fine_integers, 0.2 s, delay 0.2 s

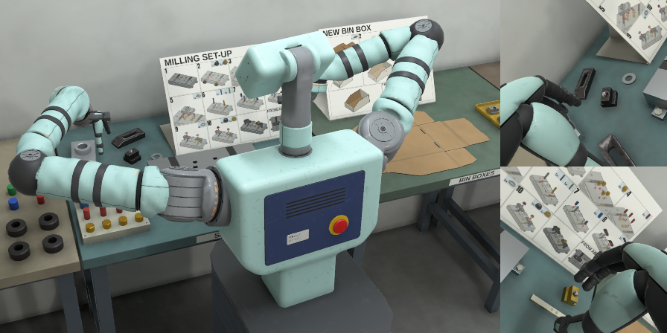R 417 -201 202, 0 0 -100, 98 -21 0, 41, tips 13 12 105, 20 66 105, 6 66 106. L 545 289 169, -11 -17 -98, -90 43 3, 61, tips 13 11 103, 13 -89 104, 5 -37 63. Base. Camera -855 552 1135, 72 -36 -60, -42 -91 4
41735,-20121,20167,-24469,-19687,-79,4097,1287,1223,10477,2009,6572,10536,552,6587,10574,54547,28886,16904,15786,-24950,1252,6072,1275,1060,10322,1308,-8886,10390,506,-3658,6264,0,0,0

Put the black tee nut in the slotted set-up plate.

41761,-20129,20241,-24467,-19682,-92,4175,1298,1199,10477,2015,6591,10537,556,6599,10574,57459,26324,19460,14292,-27149,507,6064,1267,1030,10332,1384,-8903,10426,489,-3694,6272,8,-1,0
